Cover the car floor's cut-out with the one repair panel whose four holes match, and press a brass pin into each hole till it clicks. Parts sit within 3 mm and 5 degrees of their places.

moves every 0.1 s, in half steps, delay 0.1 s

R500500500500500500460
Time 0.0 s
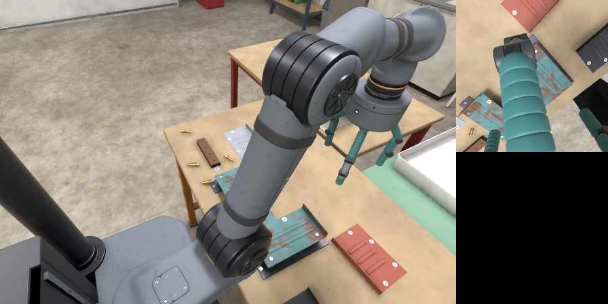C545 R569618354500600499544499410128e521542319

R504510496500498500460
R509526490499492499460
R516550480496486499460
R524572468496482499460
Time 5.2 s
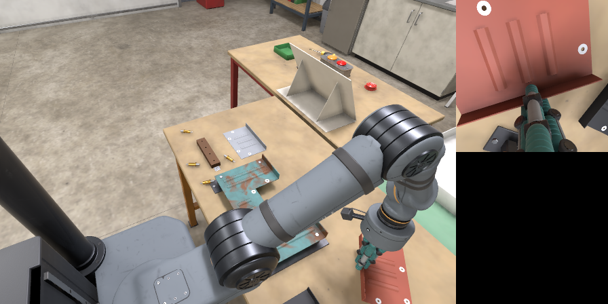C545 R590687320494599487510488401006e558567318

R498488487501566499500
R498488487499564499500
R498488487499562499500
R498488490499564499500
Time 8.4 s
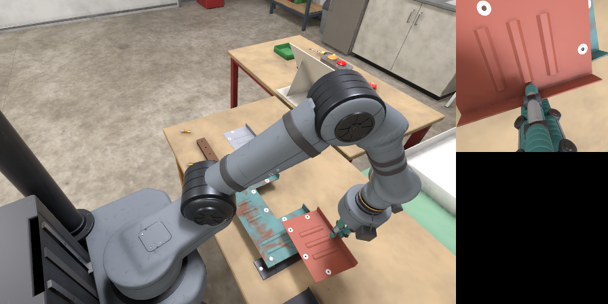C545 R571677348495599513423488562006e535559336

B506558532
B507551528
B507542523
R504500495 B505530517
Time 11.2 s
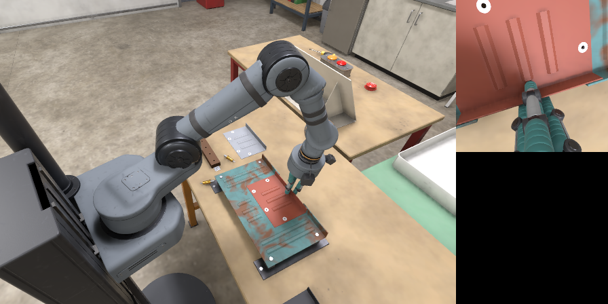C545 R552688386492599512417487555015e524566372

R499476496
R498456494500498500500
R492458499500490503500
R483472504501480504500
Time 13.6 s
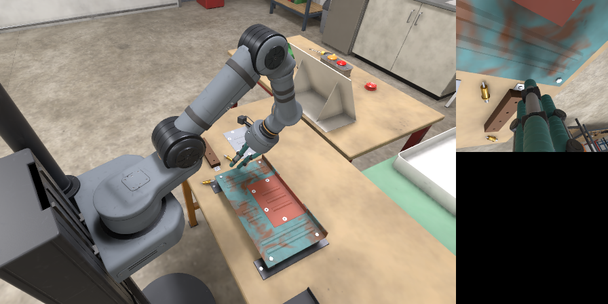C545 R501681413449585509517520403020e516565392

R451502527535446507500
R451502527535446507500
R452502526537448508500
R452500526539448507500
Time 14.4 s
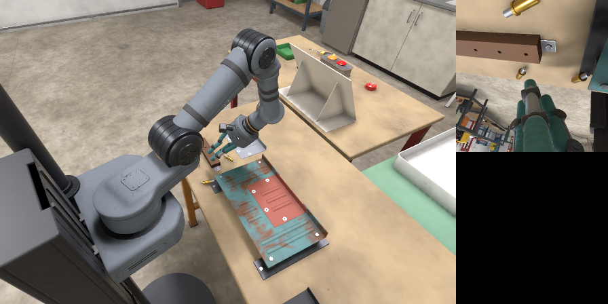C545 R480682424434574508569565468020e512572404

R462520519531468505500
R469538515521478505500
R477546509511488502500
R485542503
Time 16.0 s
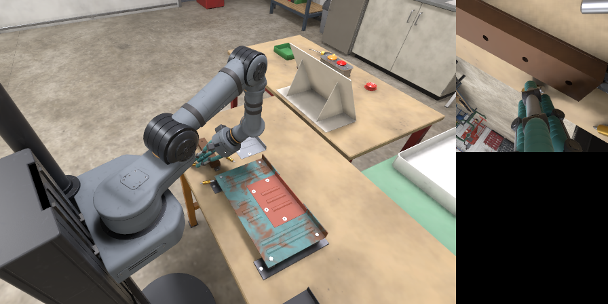C545 R465698428429571507570571494016e510587416

R500508500
hold
R500502503500500500483
hold
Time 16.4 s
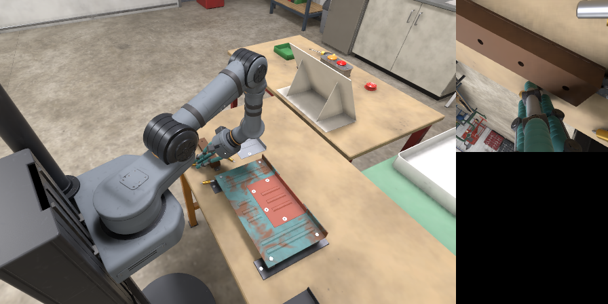C545 R465699427429571507570571494014e510588416

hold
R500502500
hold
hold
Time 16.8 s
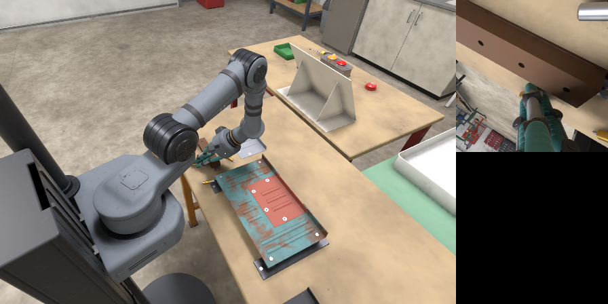C545 R465699428429570507570571494011e510588416

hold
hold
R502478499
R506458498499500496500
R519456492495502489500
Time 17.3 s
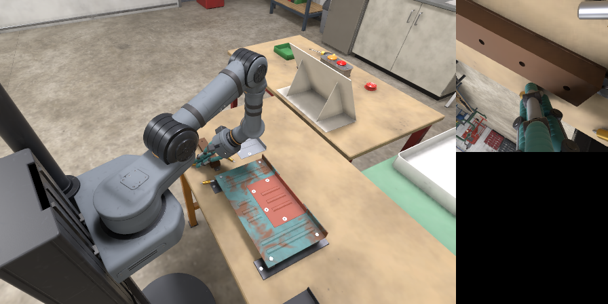C545 R465696428430571507571570494011e509583414

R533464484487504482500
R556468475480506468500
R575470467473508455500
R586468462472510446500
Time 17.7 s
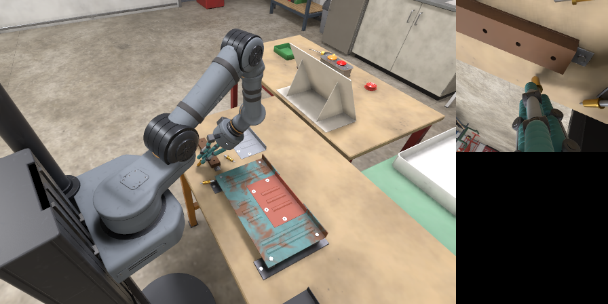C545 R475688424445584501583554484012e501566409

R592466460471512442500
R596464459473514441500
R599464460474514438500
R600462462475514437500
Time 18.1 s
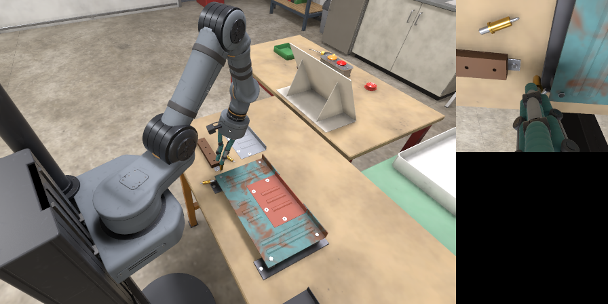C545 R495680415483598488594512469010e489553403

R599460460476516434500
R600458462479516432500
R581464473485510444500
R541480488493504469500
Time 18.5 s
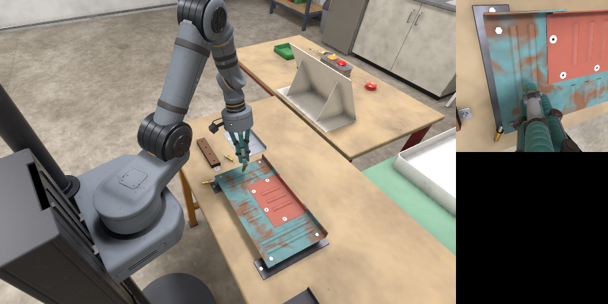C545 R516672406525593473585465460010e480550404

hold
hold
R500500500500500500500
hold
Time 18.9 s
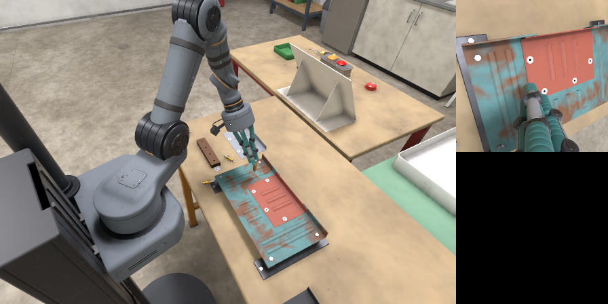C545 R518670406533590471581457460010e479550405

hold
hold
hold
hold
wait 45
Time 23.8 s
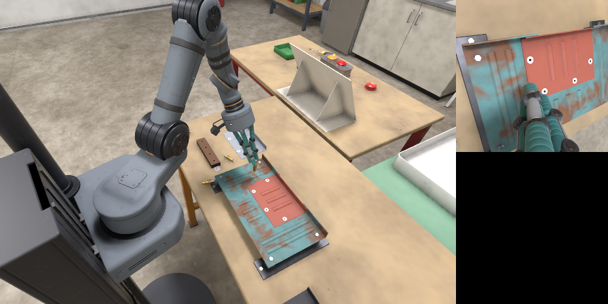C545 R518670406533590471581458460010e479550405

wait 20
R519500492503504498500
R540500484507506493500
R554504479510508493500
R554508479511510492500
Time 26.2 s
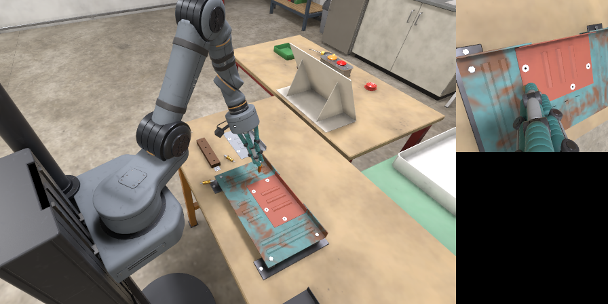C545 R525670403535590473578457455010e484550402

R537518486507506493500
R517526493504502495500
R506518498
hold
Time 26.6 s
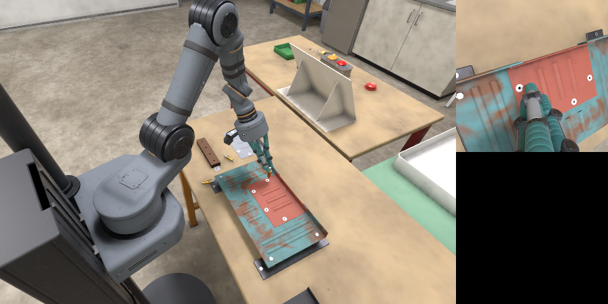C545 R531675401537590476575456451010e489553402

hold
hold
hold
hold
hold
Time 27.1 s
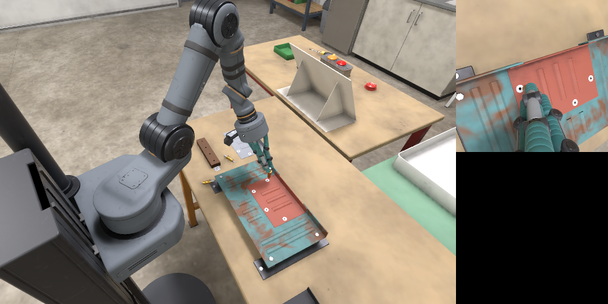C545 R531675401537590476575456451010e489553402

hold
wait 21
R498510501498500501500
R498518504
R498520504
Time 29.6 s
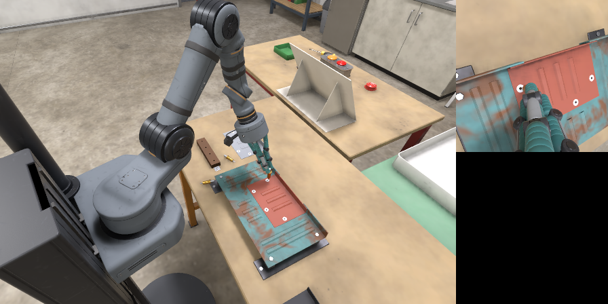C545 R531677401536590475575456451010e490554404

R498516501
hold
hold
hold
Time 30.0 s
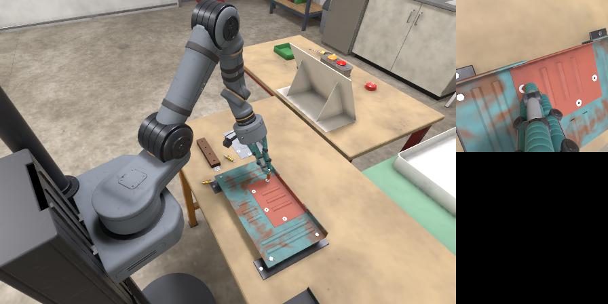C545 R530677401538589475575455451010e490555405

hold
hold
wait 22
R500504500
R500496500498500501500
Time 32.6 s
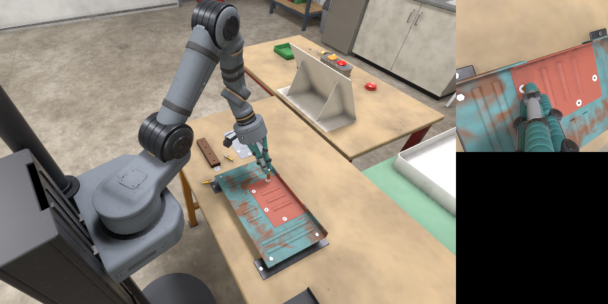C545 R530677401537589475575455451010e490555405

R500496500500500503500
R498500501501500504500
R499506498
R502510499
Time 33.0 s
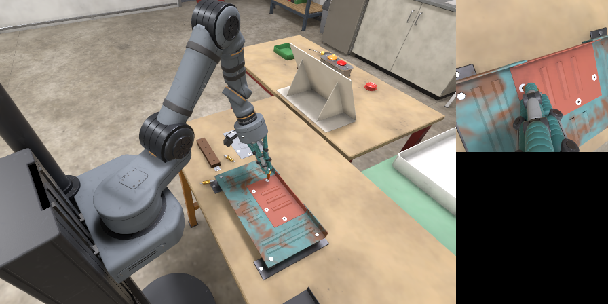C545 R530677401535590475576457451010e490555404

R500508500
hold
hold
hold
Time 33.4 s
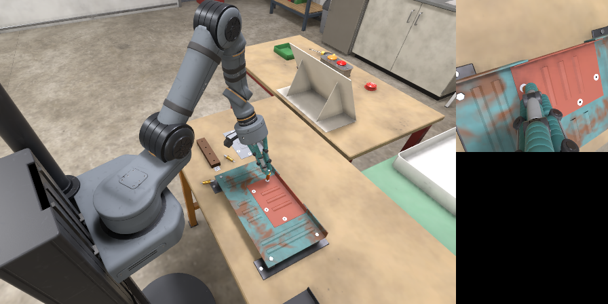C545 R530678401535590475576457451010e491556405

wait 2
R500504500
R500508500
R500512500
R500514500
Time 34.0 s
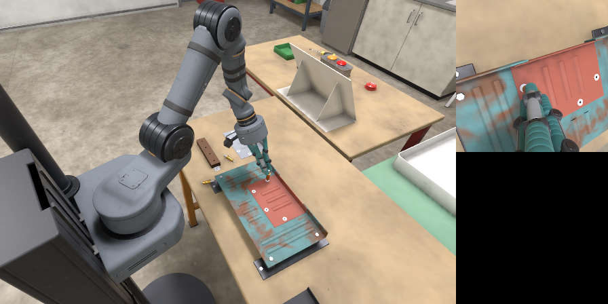C545 R530679401536590475575456451010e491556405

R501514502
R501516502
R503516500
R503516500
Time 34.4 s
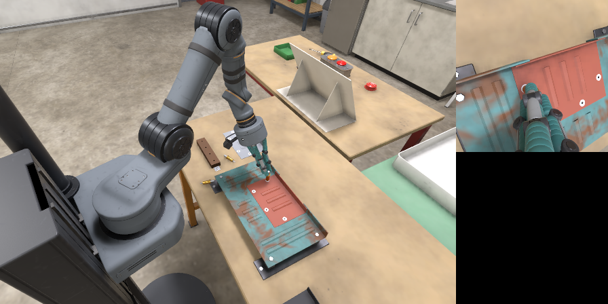C545 R530680401536590474575456451010e492557406

R500514500
R500516500
R501518502
R501520502
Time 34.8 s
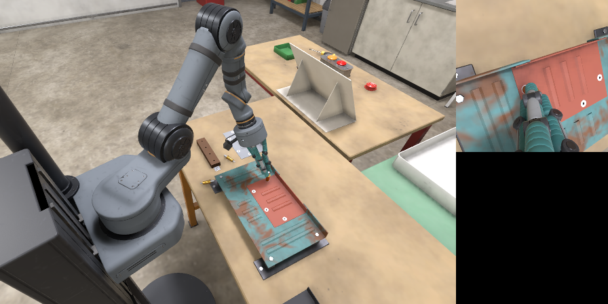C545 R530681401536590474575455451011e492558407

R501520502
R501518502
R501502502500500500500
R501502502501500502500
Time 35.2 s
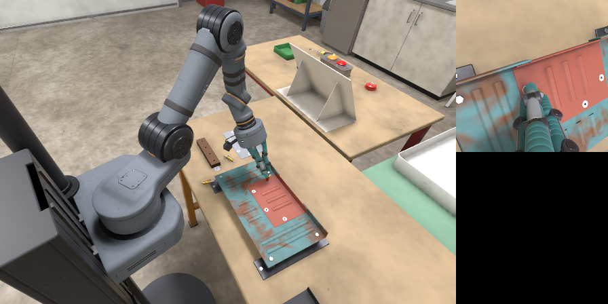C545 R530682401537589474575455451010e492559408

hold
hold
hold
hold
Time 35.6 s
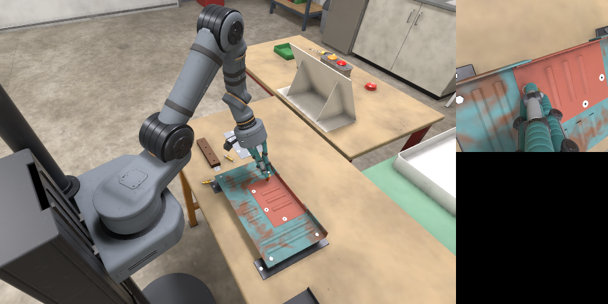C545 R530682401536590474575456451010e492558407

R501500502500500503500
R501498502
hold
hold
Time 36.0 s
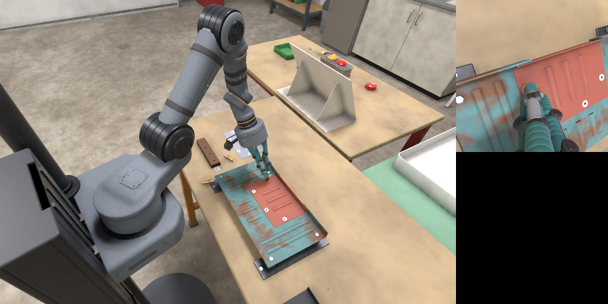C545 R530682401535590474575457451010e493558407

hold
hold
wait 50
R500498500502498499510
hold
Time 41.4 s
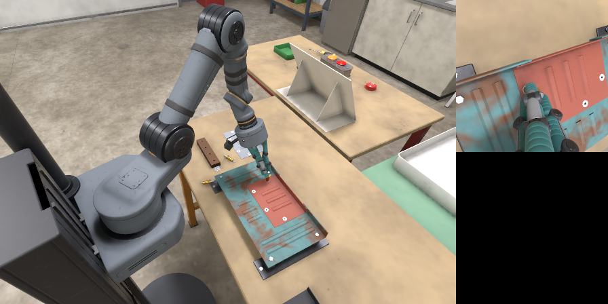C545 R530682401535590474575457451010e493558407

R500498500500500500500
hold
hold
R493482505
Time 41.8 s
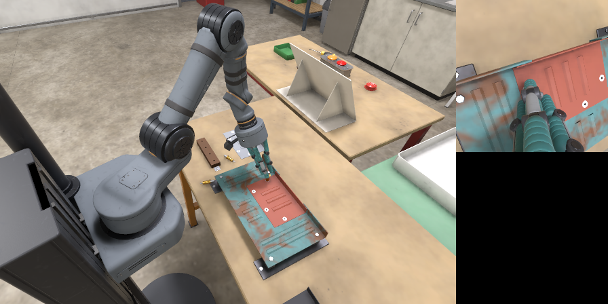C545 R530682401535590475576457451021e493558407

R485462510498498501500
R473464521496492501500
R463482534490486500500
R446502552480474499500
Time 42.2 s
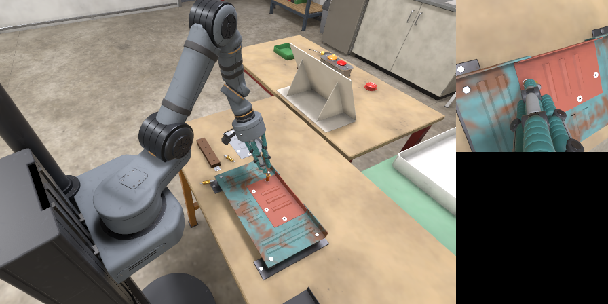C545 R526675404536590475578456455021e485554407

R432518570472464502500
R422524577468460503500
R417524580466460504500
R417524580466460504500
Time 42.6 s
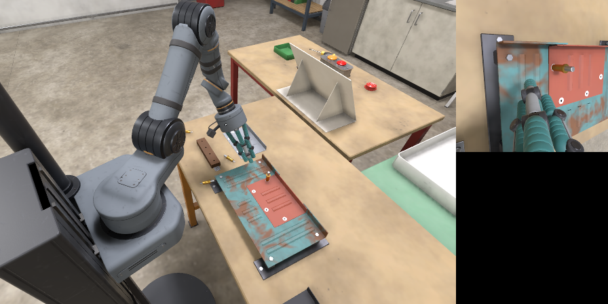C545 R511679419543584466586451487021e469564424

R417524583465460505500
R418524582464460508500
R422524577464462508500
R439522560473470507500
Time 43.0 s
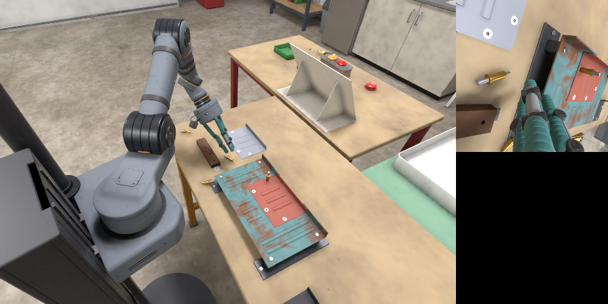C545 R493684437550576458586457526021e450580438

R459522543482480505500
R485528520488488504500
R506534501494492502500
R511524495
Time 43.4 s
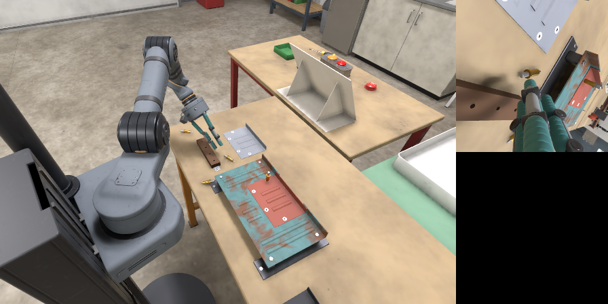C545 R486690445554571455583465543021e445591442

R506510498
hold
hold
R519500489500500500496
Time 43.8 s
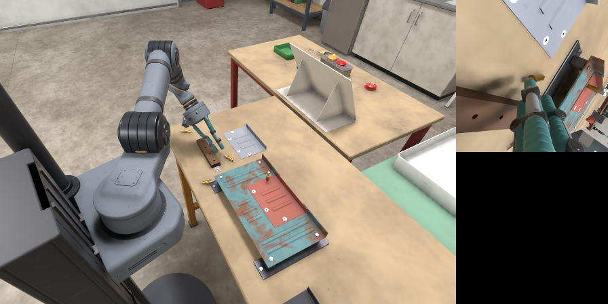C545 R487692444554571455582465544021e446591442

R536504478
R534510479500500500500
R522516489
R509520496
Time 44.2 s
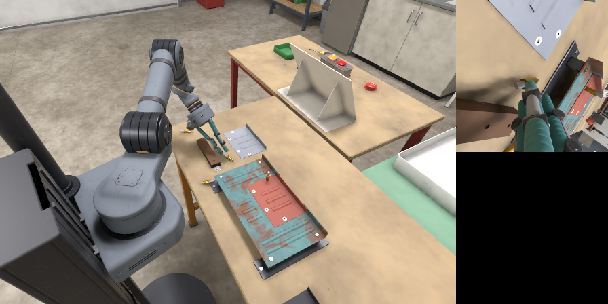C545 R493694440554571455582465544017e450591442

R502524499
R500522500
R500516500
R498508501
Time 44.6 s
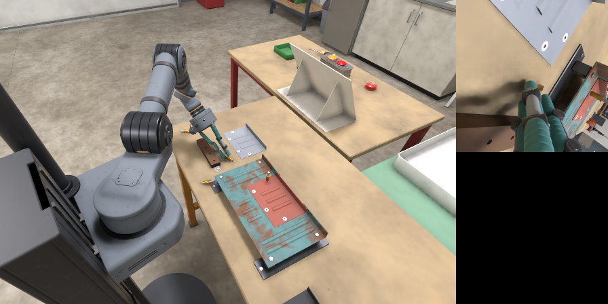C545 R494698440554571455582465545016e451595443

hold
hold
hold
R500500500500498500483
hold
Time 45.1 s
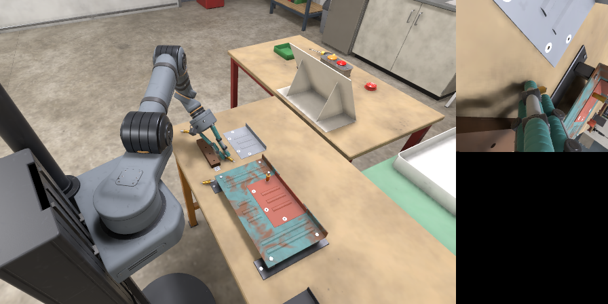C545 R493699440554571455582465545016e451595443

hold
hold
hold
hold
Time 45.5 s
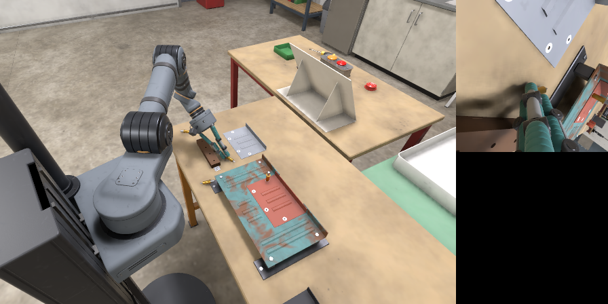C545 R493699440555571456582465545011e450595443

hold
hold
R502474499
R503446498501500502500
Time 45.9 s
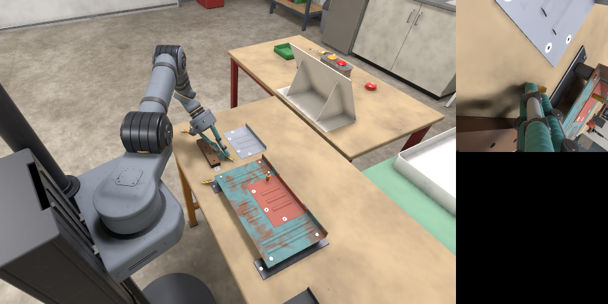C545 R493698440555571456582465545011e450593442

R506428488504500509500
R512426475504500517500
R521442463508498526500
R526462453511496534500
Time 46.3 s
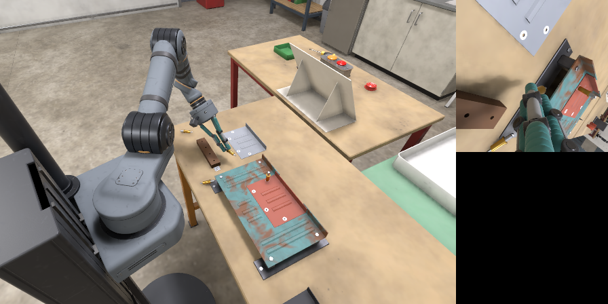C545 R495683437549578460584471545011e457573434

R530478445515496538500
R530488445516496540500
R528492446514494541500
R529492448516494540500
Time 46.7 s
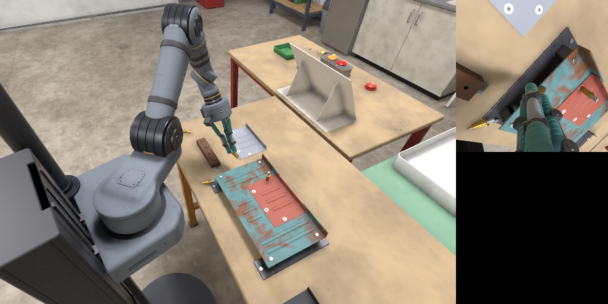C545 R501679425526592471588490546010e474557417

R529492448519494541500
R528492446519494541500
R529490448520494539500
R529490448522492541500
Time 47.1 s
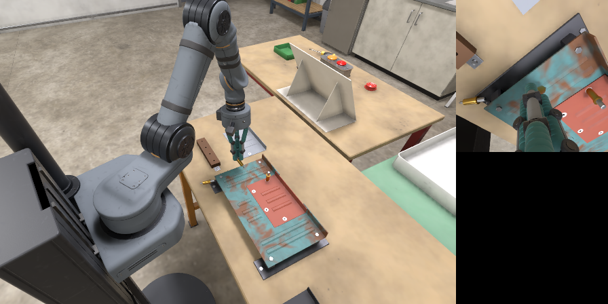C545 R507677414499599485586508551010e492552399

R529488448523492540500
R530488449523494540500
R529488448525494539500
R529486448526492538500
